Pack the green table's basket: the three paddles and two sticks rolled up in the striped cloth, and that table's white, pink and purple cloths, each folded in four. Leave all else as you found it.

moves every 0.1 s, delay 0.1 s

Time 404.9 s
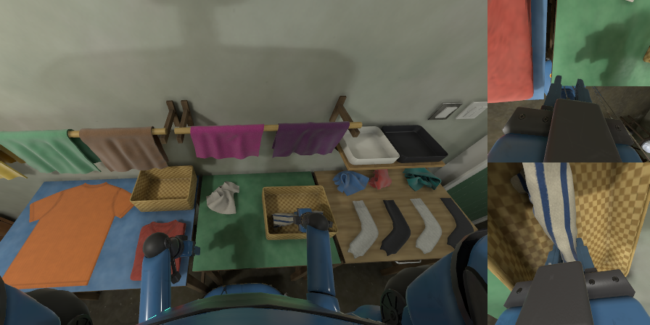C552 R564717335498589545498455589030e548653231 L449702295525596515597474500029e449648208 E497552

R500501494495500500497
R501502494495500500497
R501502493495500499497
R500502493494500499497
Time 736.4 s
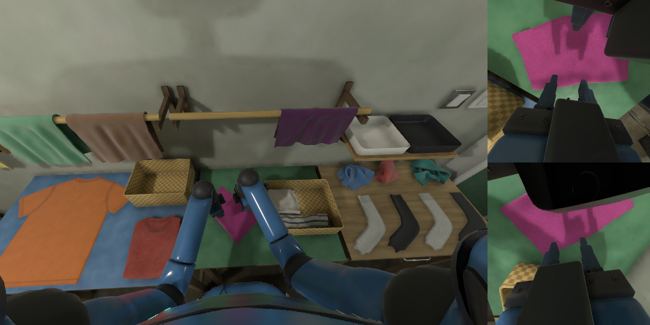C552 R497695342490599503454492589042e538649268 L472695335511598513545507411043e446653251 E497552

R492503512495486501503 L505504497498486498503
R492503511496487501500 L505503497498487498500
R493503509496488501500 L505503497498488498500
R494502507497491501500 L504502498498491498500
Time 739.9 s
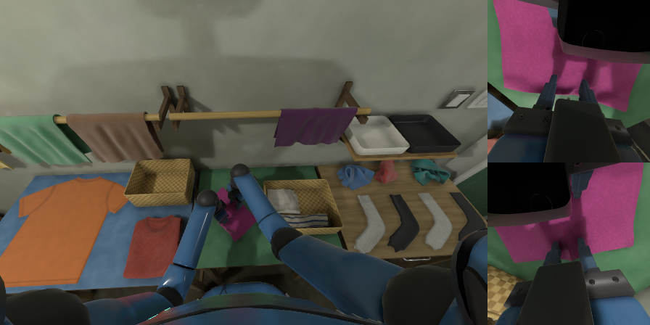C552 R489709349489599489429500571036e531641285 L473709333511599511570500429044e446653249 E497552

L499502500
L499502500500500500503
R500504500500500500494 L500503500500500500495
R500503500 L500503501
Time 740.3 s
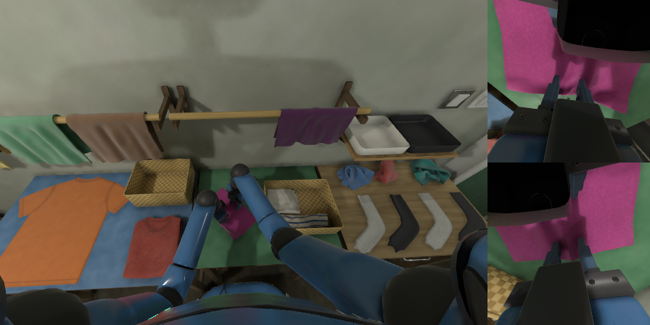C552 R489709349489599489429500571036e530641285 L473709333511599511571500429035e446653249 E497552

L499503501
hold
hold
hold
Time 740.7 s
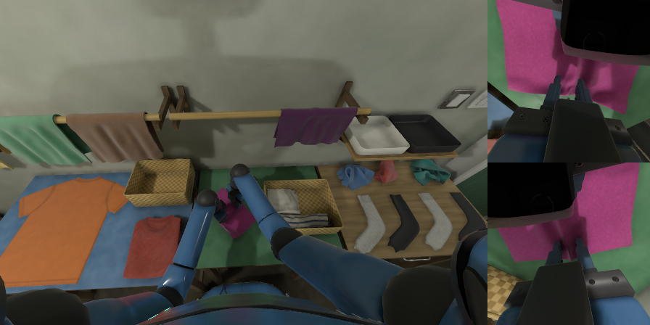C552 R489709349489599489429500571030e531641284 L473709333512599511570500429031e446653249 E497552

R500503500500500500492 L500503500500500500491
hold
L499503500
R500504500
R500503500499500500493 L499503500500500500493
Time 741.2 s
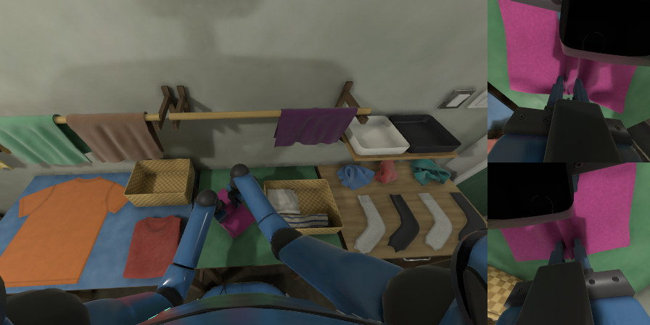C552 R489709349489599489429500571022e531641284 L473709333512599511570500429022e446653249 E497552

hold
L499503501
R500504500
R500503500500500500493 L499503500499500500494
hold
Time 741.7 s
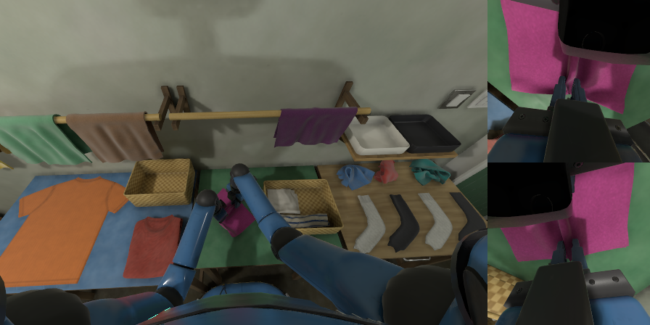C552 R489709349489599489429500571016e530641285 L473709333512599511570500429016e446653249 E497552

R500504500
L499503500
R500503500500500500497 L499503500500500500495
L499504501
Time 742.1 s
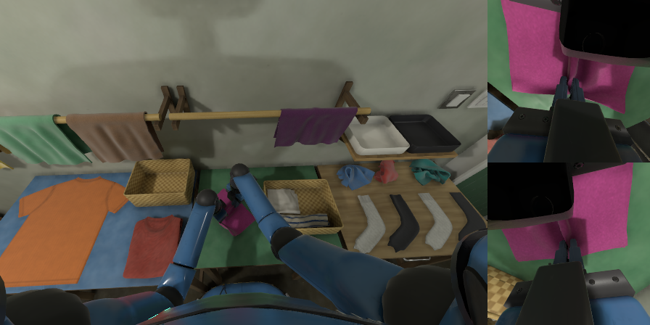C552 R489709349489599489429500571008e530641285 L473709333512599511570499429011e446653250 E497552

R500503500499500500504
L499503500
R500504501
hold
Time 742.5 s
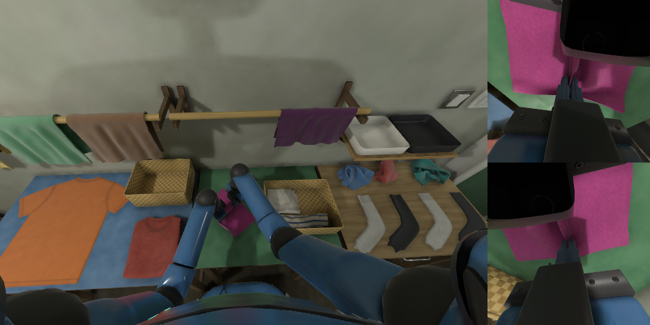C552 R489709349489599489429501571003e530641285 L473709333512599511570500429007e446653250 E497552

R500504500
L499504500
R500503500
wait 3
R500503500500500500495
hold
hold
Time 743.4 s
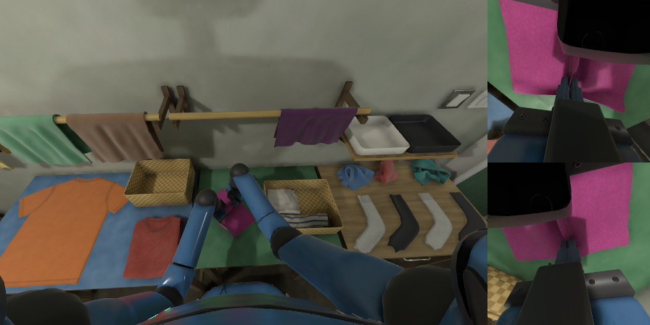C552 R489709349489599489429500571003e530641285 L473709333512599511570500429007e446653250 E497552

hold
hold
hold
R500498500501500501500 L499499500501499501500
R500493500501500502500 L499493500501499502500
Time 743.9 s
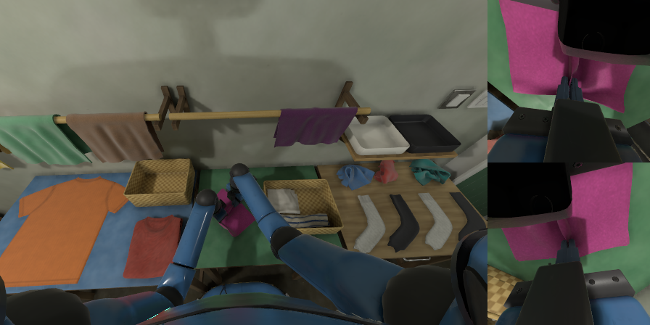C552 R489709349489599489429500571002e530641285 L473709333512599511571500429006e446653250 E497552

R500487500501500502500 L500487500502500502500
R500483500502499503500 L501483500502500502500
R501482499503499503500 L500482499502500503500
R501481499503500502500 L500481499502500503500
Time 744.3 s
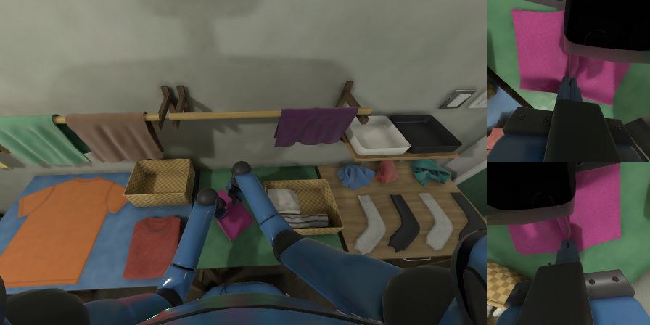C552 R489703349486599492429495570002e532643282 L473703333508599514571504430004e446653248 E497552

R500482500502500502500 L500482499502500503496
R500485500501500503500 L500484500502500502500
R500487501501500502500 L500488500502500502500
R499490500501500501500 L499491500501500502510
